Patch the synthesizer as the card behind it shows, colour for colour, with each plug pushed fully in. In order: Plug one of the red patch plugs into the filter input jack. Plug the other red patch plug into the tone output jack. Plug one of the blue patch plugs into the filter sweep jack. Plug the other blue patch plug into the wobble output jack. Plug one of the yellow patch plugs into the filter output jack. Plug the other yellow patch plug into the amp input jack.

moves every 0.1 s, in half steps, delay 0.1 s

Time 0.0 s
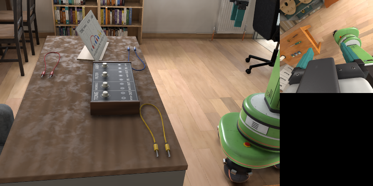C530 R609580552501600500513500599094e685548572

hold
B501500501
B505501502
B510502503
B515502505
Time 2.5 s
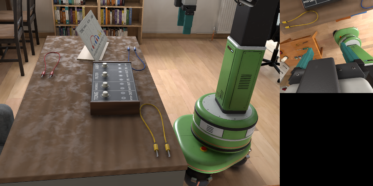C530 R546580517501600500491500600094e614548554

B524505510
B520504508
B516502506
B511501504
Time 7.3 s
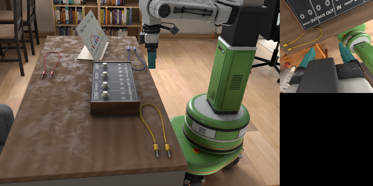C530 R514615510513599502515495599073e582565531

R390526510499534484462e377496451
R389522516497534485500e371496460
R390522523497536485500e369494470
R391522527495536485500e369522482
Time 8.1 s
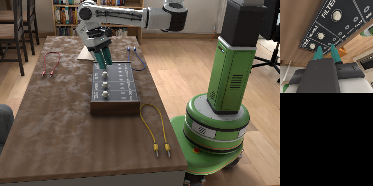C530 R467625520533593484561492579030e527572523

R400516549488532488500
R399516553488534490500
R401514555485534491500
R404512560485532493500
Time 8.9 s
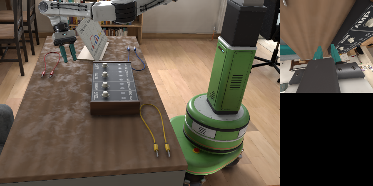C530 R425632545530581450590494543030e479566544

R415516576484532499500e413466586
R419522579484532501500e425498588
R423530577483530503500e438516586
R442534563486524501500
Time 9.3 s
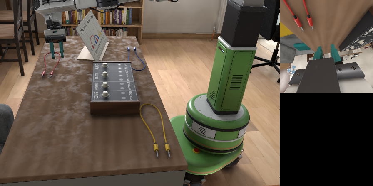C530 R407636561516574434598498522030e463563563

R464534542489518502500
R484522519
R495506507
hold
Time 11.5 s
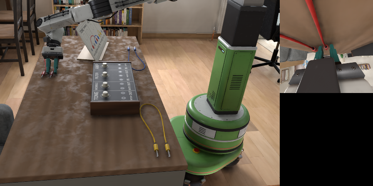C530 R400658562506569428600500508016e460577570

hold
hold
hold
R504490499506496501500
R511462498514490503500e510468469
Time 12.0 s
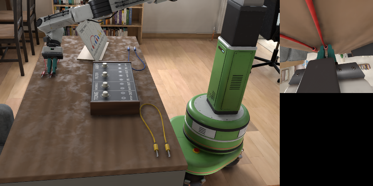C530 R400658562507570429600500509013e461577569

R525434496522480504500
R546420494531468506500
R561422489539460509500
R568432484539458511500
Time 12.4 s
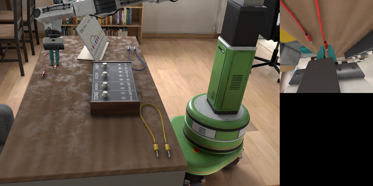C530 R409643560515584448596501529012e469568554

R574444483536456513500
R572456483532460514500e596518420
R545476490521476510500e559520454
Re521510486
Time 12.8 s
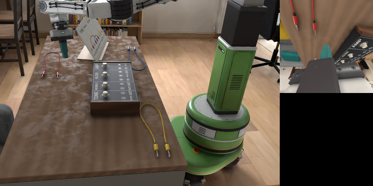C530 R422634557517595472585501553000e486569539

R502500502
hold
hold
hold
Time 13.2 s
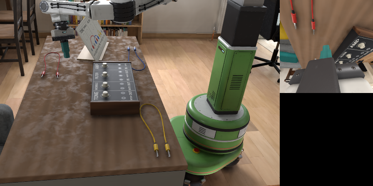C530 R422634557517595472585500553000e487569539

R488500508491508494530
R475502516480514488500
R460510527470522484500
R454520530463528481500e414482582
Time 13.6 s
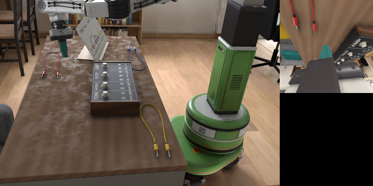C530 R417635560520589459589500545009e477567546

R448532531459530482500e411484598
R450540529460528487500e425504598
R463542522471520491500e449520578
R477538514483512495500
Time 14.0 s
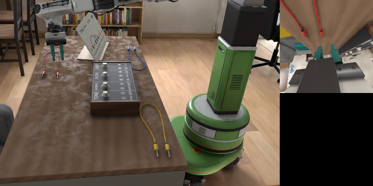C530 R407643566519572433596500527030e461568566

R491522506492506499500
R497506504
hold
R500500500
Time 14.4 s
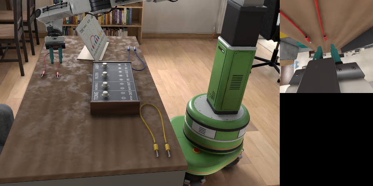C530 R406646567518570430597500524030e459570569

R500502498
R501510494
R504520489
R506532481
R506540477
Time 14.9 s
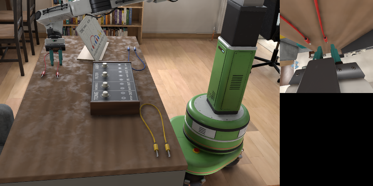C530 R406649565518570430597500525030e460571569

R506538481
R505532485
R502524488
R503516492
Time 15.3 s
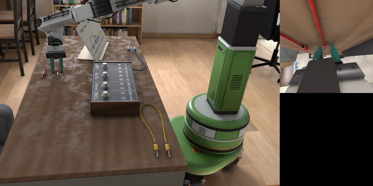C530 R407657561518570430597500525030e461576568

R502508498
hold
R500504500500502500500
hold
R500504500500500500470
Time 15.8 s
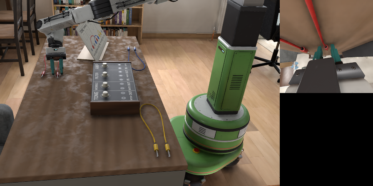C530 R407658561517569430597500524030e461577568

hold
hold
hold
hold
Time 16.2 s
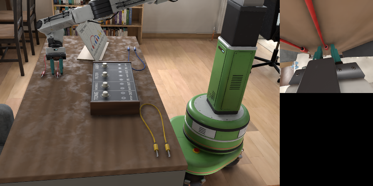C530 R407658561517569430597500524028e461577568

hold
R502504498
hold
hold
hold
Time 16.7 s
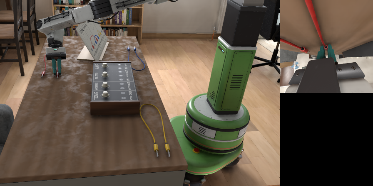C530 R407658561517569430597500524013e461577568

R506476499508494501500
R514448501517488505500
R529424495526476511500e540448428
R546422492534468512500e556448415
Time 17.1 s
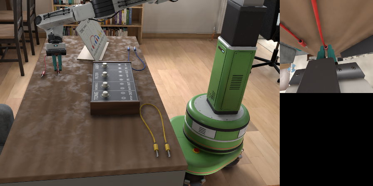C530 R410649560520577440594501533013e466571560

R559428486536462515500
R566438486536460517500e594496407
R570448482535460521500e606518412
R575456479533460522500
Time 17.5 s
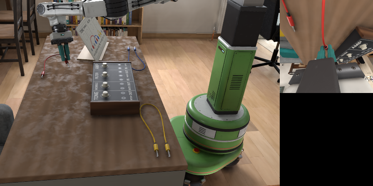C530 R424636557521592468582501558013e485568540

R582464476530460524500
R584468475528460525500e638512434
R587474471527460529500e652518444
R591478470525460531500e664526459
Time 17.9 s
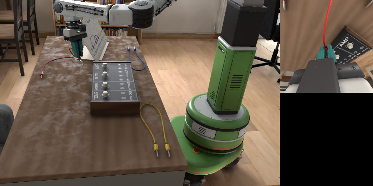C530 R441629552508599493562501579013e514572526

R593482468523460533500
R594482466519460532500
R594486462516460533500
R592488462514462535500
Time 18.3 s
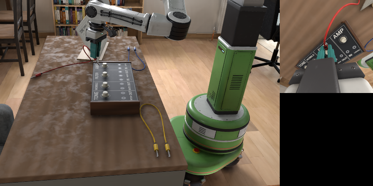C530 R461626544483598506535501594013e551581524

R588492461512462537500e668562561
R584496462509462538500e660564582
R580502464505464540500
R574510465503466541500
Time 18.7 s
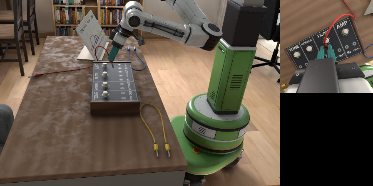C530 R479625536454589503508500600013e585596541

R556518472501470537500
R538524479500476533500
R521526486498484524500
R509522494497490516500
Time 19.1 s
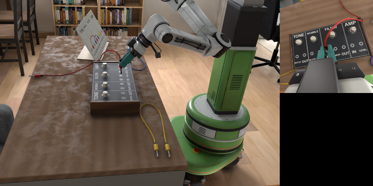C530 R488630531434575494490500600013e599613565

R502514498499496508500
hold
hold
hold
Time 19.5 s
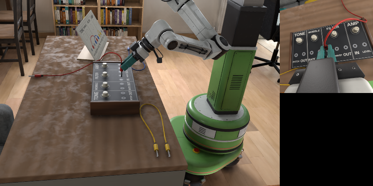C530 R489631531432573492489500599013e599616569

R500508500
R498516502
R498520502
R500520500
R502514500
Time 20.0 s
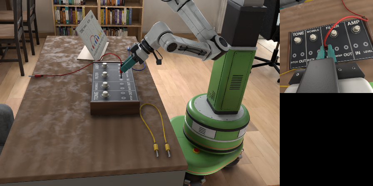C530 R488635531432573492489500599013e599617571

hold
R500500500
hold
R500500500
